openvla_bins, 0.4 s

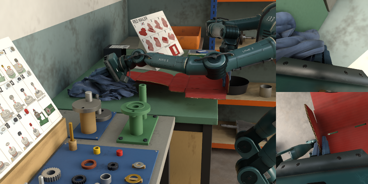R 357 -32 1380, -8 100 -1, -96 -7 25, 4. L -182 -69 1421, -91 33 25, -42 -72 -56, 3. Base. Camera 523, -3 -94 -34

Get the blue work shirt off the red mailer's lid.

143 129 131 124 112 122 0 128 128 128 128 128 128 0 128 128 128
